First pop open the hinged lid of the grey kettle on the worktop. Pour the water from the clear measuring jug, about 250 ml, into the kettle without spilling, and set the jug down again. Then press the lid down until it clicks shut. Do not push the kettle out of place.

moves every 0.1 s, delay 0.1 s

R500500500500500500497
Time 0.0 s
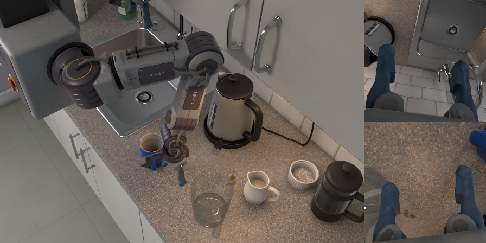C550 R491775427500600500441500581072e508661431 L468687499500600500441500581072e415616524

R500501500501502500500
R501501501501505499494
R503502503503510498500
R506503506505516496497
R508503509508523495500
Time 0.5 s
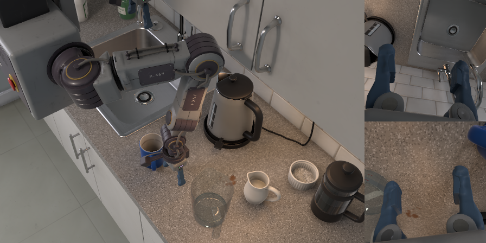C550 R492776427501600502446499584064e508662430 L468687499500600500441500581072e415616524

R510503511510529494497
R512500514512533494500
R514497516513535494497
R515492518515535495500
R516489520516535496497
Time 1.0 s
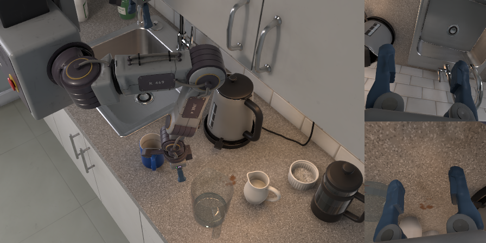C550 R496776432512598513484489598057e510663423 L468687499500600500441500581072e415616524

R517485522517535497500
R517482523517535498497
R517479525518534499500
R518476526519533500497
R519474527520533501500
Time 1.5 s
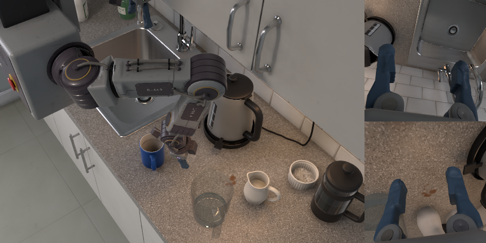C550 R503769441525593526530467590049e510661413 L468687499500600500441500581072e415616524

R519472528521532501497
R519471528522532502500
R519470529523531503500
R519469529524530504500
R519468529525529505500
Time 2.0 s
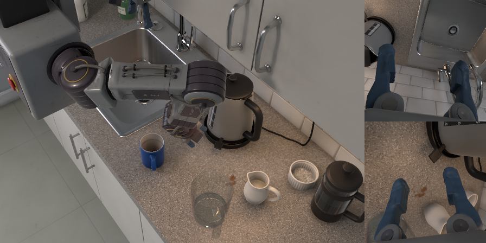C550 R510758452537584538564447555044e509658405 L468687499500600500441500581072e415616524

R519468529525529506500
R519468529526528507500
R519468529527527507500
R519469528528526508500
R518470527528525509500
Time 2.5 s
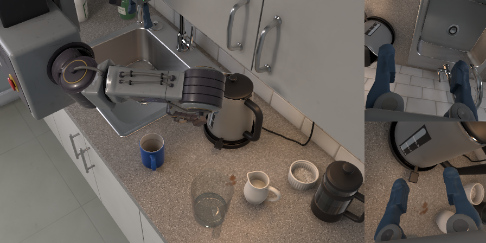C550 R518746464548573549581442506044e507657400 L468687499500600500441500581072e415616524

R518471526529524509500
R517473525529523510500
R516476524530522511500
R515478522531521511500
R514480521531519512500
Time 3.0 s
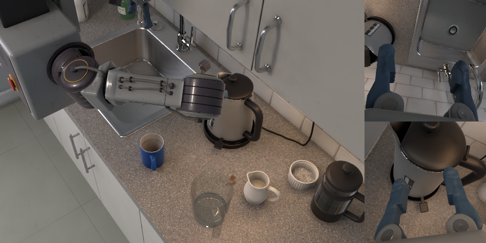C550 R525735474557558558582461458044e507660397 L468687499500600500441500581072e415616524

R513484518529517511500
R512487515527515510500
R509491511522512508500
R506494508517508506500
R504496505511505504500
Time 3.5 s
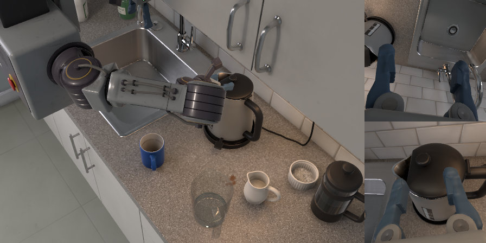C550 R530729480563544564573493432044e508665398 L468687499500600500441500581072e415616524

hold
R501499501
hold
hold
R500501501
R504503504
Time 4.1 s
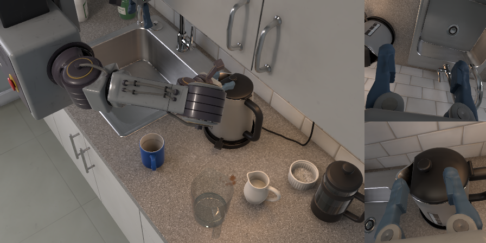C550 R530729481564541565571500430044e508667399 L468687499500600500441500581072e415616524

R508506509
R515510516
R520513521
R521513522499500500500
R519512520
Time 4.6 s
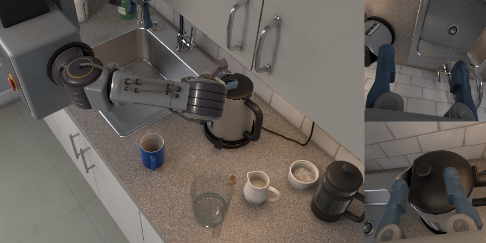C550 R534731485564541565571500430044e509668404 L468687499500600500441500581072e415616524

R514509515
R510506510
R505503506
hold
hold
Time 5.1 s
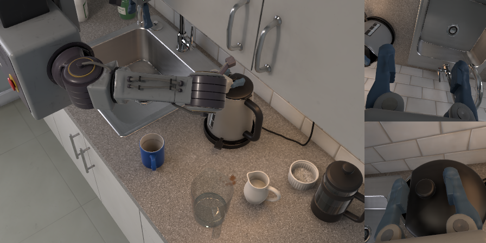C550 R540735491564541565571500430044e510669410 L468687499500600500441500581072e415616524

R500500500500500500460
R500500500500500500460
R500500500500500500460
R500500500500500500461
hold
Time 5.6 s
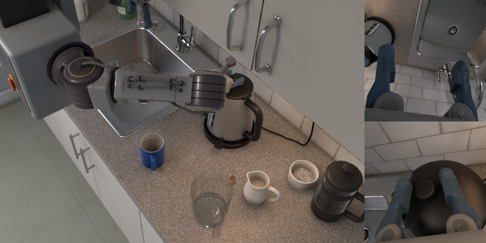C550 R540735491564541565571500430031e510669411 L468687499500600500441500581072e415616524

hold
hold
hold
hold
hold
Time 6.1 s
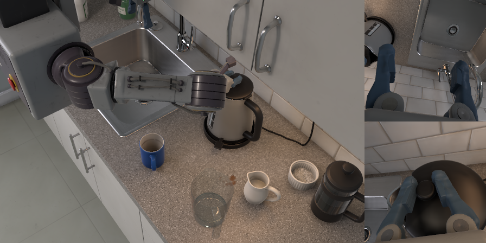C550 R540735492564541565571500430018e510669411 L468687499500600500441500581072e415616524

hold
hold
R501499499502500501500
R501496498505500503500
R502493497509500506500
R503490496513500510500
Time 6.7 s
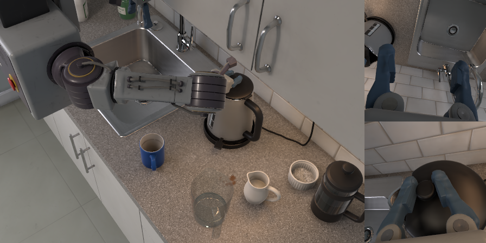C550 R540734491563541566571503430017e510670410 L468687499500600500441500581072e415616524

R504487495517500512500
R504486493519500514500
R505485492520500514500
R506486491520500514500
R507486491520500514500
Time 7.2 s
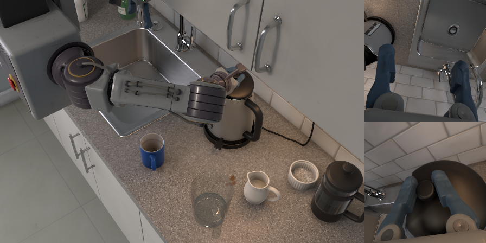C550 R542729489556535575569531434017e509670403 L468687499500600500441500581072e415616524

R507487490520500514500
R508488489520500515500
R508489488520501515500
R509490487520501515500
R509491487520501514500
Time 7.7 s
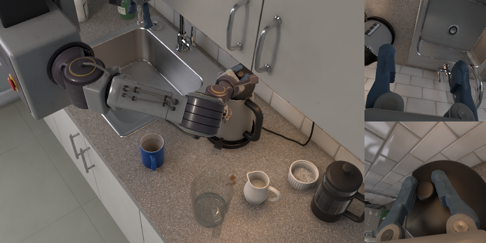C550 R544724486550524583559561447017e507672396 L468687499500600500441500581072e415616524

R509492486520501514500
R509493486520500514500
R510494486520500515500
R510495486520500515500
R510497486519501515500
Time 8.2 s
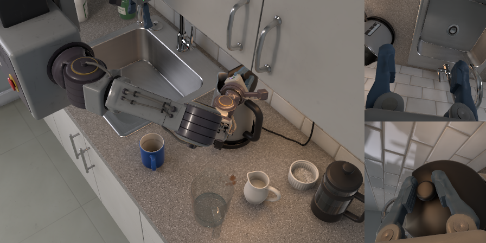C550 R548721481547509588544584467017e506676393 L468687499500600500441500581072e415616524

R510498485519501514500
R510499486519501514500
R509500486518500513500
R508501489514500510500
R506501491510500507500
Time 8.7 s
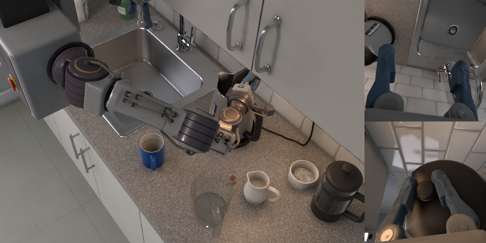C550 R552720476547495588526596492017e505681393 L468687499500600500441500581072e415616524

R503501495505501504500
hold
hold
R500501499500500500500
hold
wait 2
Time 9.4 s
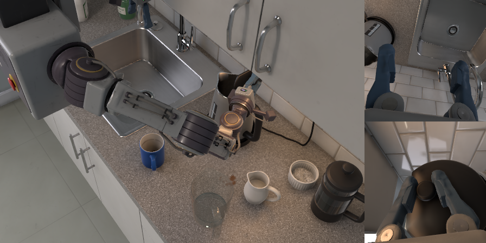C550 R553720474547491588521598499017e504684394 L468687499500600500441500581072e415616524

R500500499499500500519
hold
hold
hold
hold
hold
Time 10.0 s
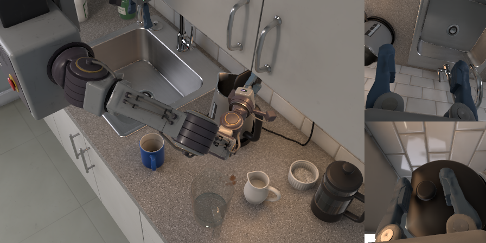C550 R553720474547492588521598498036e504684393 L468687499500600500441500581072e415616524

R498501497
R495501491
R490502481
R484503470
R482503466
R483503468
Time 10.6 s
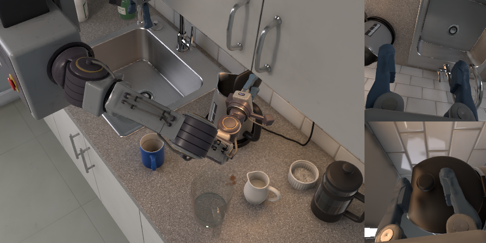C550 R550721469548492588521598497036e503683390 L468687499500600500441500581072e415616524

R488502477
hold
hold
R499500499
hold
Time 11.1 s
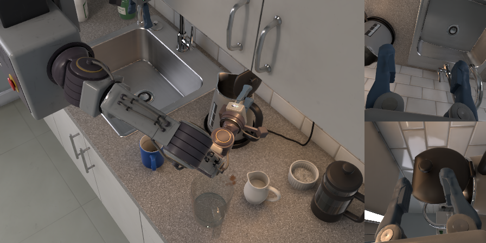C550 R546722461548492588521598498036e500682384 L468687499500600500441500581072e415616524

hold
B499498502
B495491508
B490481518
B485470528
B481460537
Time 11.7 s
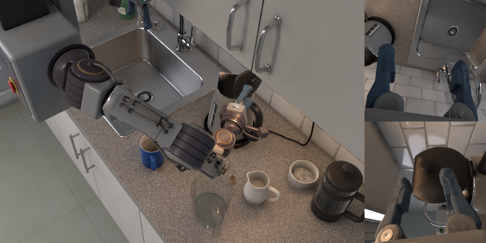C550 R546722460545492589521598498036e502682382 L467687497500600500439500579072e414616520

B478451544
B475445550
B473440555
B471438558
B471436558
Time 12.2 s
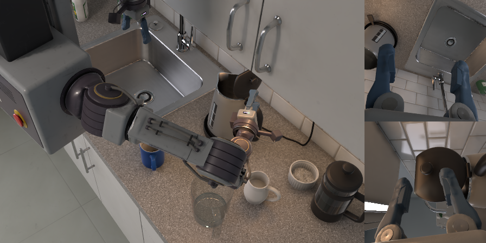C550 R550722456530492595521598502036e519682372 L466687480500600500427500568072e410616494

B472437557
B473440555
B475445551
B477452545
B481460537
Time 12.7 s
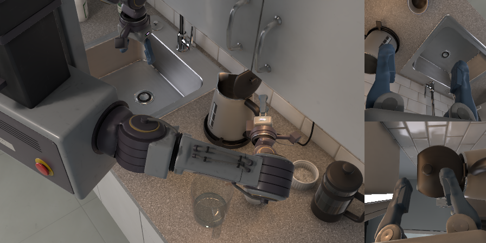C550 R555722451511492599521598506036e542682363 L469687458500600500415500552072e411616461

B485469529
B490479520
B495489510
hold
hold
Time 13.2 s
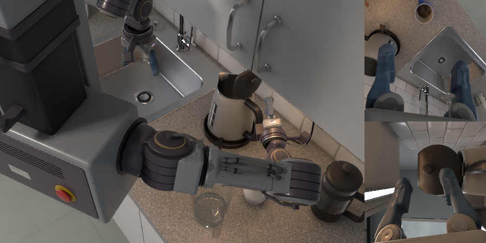C550 R558722450501492600520598508036e554682361 L471687448500600500410500544072e414616446

hold
hold
hold
R498497498499498497500
R495493496499495494500
R491488491498490489500
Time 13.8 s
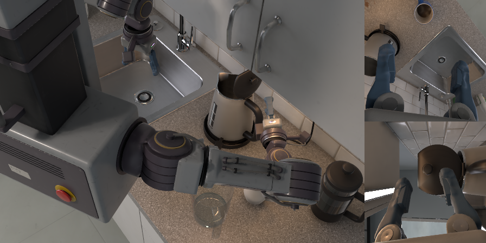C550 R558722450501492600520598508036e553682361 L471687449500600500410500544072e414616446

R488484486497485484500
R484483479497480479500
R482484473498477475500
R481489468499474474500
R481495463500472473500
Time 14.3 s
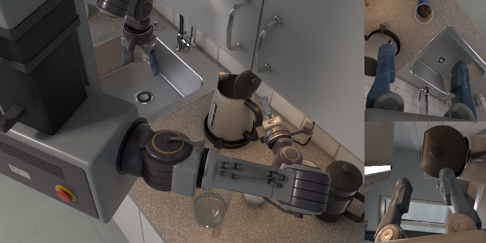C550 R553716444481498598540591510036e553675351 L471687448500600500410500544072e414616446

R482503460502471474500
R483509456504471474500
R484516454506470475500
R484521452507469477500
R485527451509469478500
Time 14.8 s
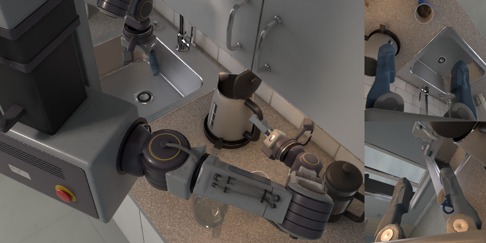C550 R546717429447509584562571532036e550673339 L471687448500600500410500544072e414616446

R486532450510468479500
R487537450512468480500
R487541450513467482500
R488546451514467484500
R490549453514466486500
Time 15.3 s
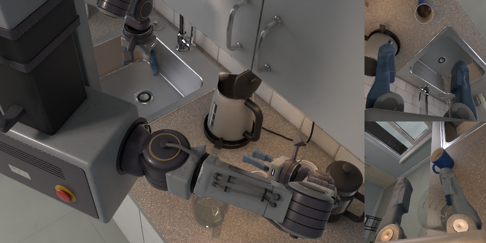C550 R540730409421518558559546566036e551673341 L471687448500600500410500544072e414616446

R490553455515466487500
R491556457516465489500
R491559460516465491500
R491560464517465493500
R492557470516467494500
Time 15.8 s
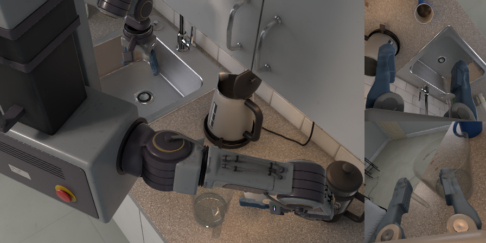C550 R537750391406525523528521594036e554680359 L471687448500600500410500544072e414616446

R493552476515471496500
R494541482511477497500
R496531488508483498500
R497519493505489499500
hold
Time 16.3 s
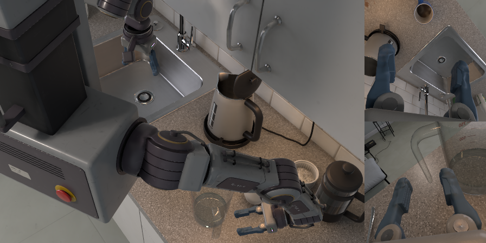C550 R534769382404528493493502600036e548698371 L471687448500600500410500544072e414616446

hold
hold
hold
hold
R494500500
R486500499500501499500
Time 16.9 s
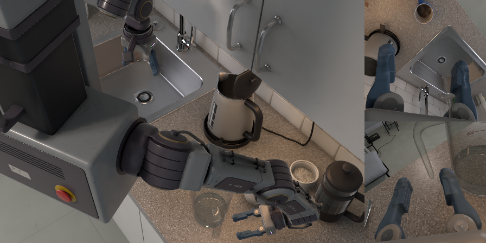C550 R534771381405528488488500599036e546700372 L471687448500600500410500544072e414616446

R477500498
R470500497
R469499497500501500500
R472499497
R479499497
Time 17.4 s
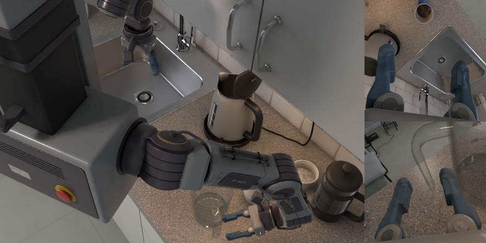C550 R525772380405529489488500599036e548695373 L471687448500600500410500544072e414616446

R485499498
hold
hold
R499500500
R499500500500500500464
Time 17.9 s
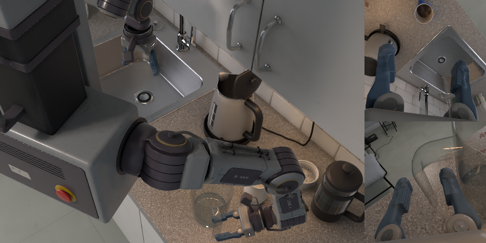C550 R519771380405529489489500599036e549693375 L471687448500600500410500544072e414616446

hold
hold
hold
hold
hold
hold
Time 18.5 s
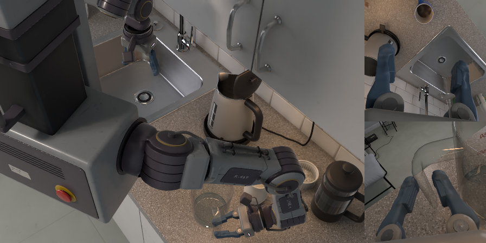C550 R519771380405529490489500599014e549693375 L471687448500600500410500544072e414616446

hold
hold
hold
hold
hold
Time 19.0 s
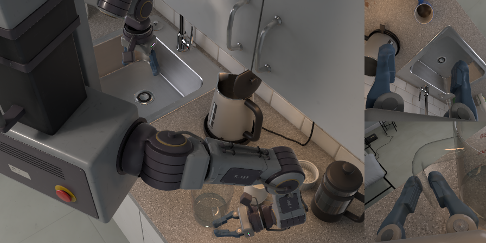C550 R519771380405529489489500599009e549693375 L471687448500600500410500544072e414616446

R500497500502501500500
R500492501504503501500
R500480500506503501500
R501470500507503501500
R501466500
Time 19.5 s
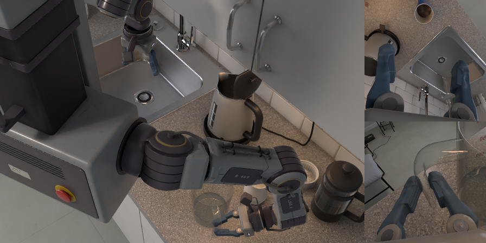C550 R519769380405529492491497600009e550691374 L471687448500600500410500544072e414616446

R501469501
R500478500
hold
hold
hold
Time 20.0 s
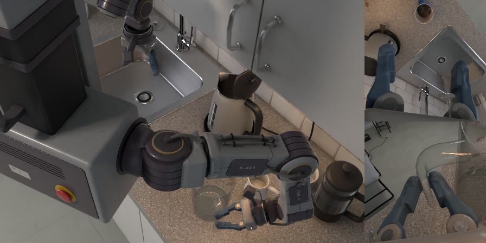C550 R519759380405530495492494600009e553680375 L471687448500600500410500544072e414616446

hold
R499499502503502500500
R496499504504505500500
R492497508504509499500
R487495512504512499500
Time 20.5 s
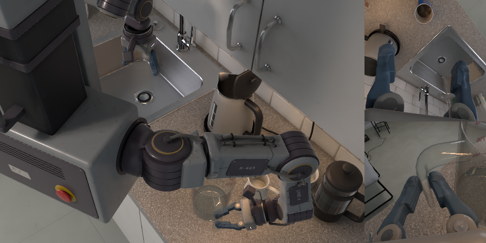C550 R519759380405530497494492600009e553680374 L471687448500600500410500544072e414616446

R482493518504517499500
R478492525504521499500
R474490534503524500500
R472488542502525500500
R471486550502525501500
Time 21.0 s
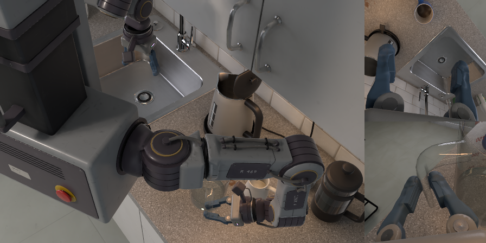C550 R511757388407531520517489598009e554676369 L471687448500600500410500544072e414616446

R471485556502525501500
R471484560502525501500
R472484563501525501500
R474484564500524501500
R475483565500523501500
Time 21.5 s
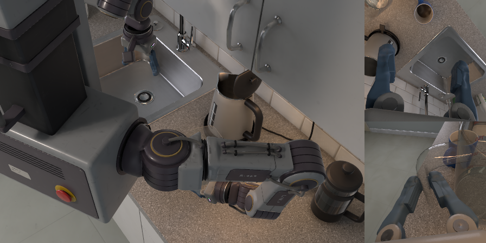C550 R500752409419530550549489587009e555676367 L471687448500600500410500544072e414616446

R477483566499522502500
R477483566498522502500
R478483567498522503500
R479482567497522504500
R480482567497522505500
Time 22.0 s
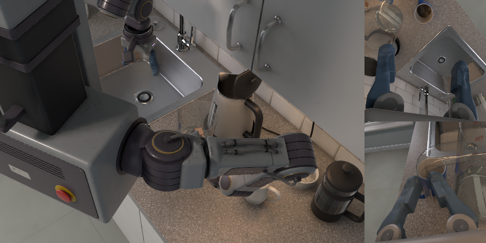C550 R490746436436531571573494568009e553680376 L471687448500600500410500544072e414616446

R482481568497522505500
R483481567497522506500
R484480568497522506500
R486480567498522507500
R488479566498523508500
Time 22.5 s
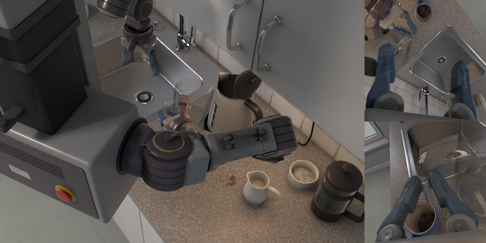C550 R483740462457531585590504544009e546684393 L471687448500600500410500544072e414616446

R491478564498524509500
R493478561498524509500
R496478557499524509500
R499478553499524509500
R503478547500524510500
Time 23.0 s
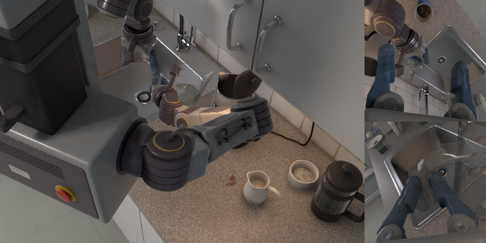C550 R480732487481531593598517514009e536686407 L471687448500600500410500544072e414616446

R507478540500524511500
R511479533501524511500
R515479526501523511500
R519479518502521512500
R521479511503519512500
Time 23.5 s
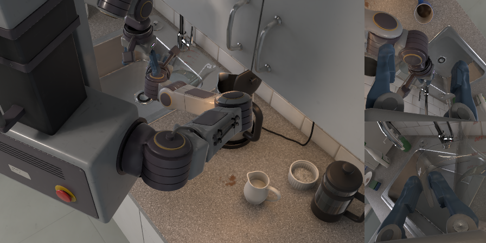C550 R482724503508531595593532482009e527689414 L471687448500600500410500544072e414616446

R523478505504515513500
R524477500504511515500
R525476496505507516500
R525476494506504516500
R522478493506501515500
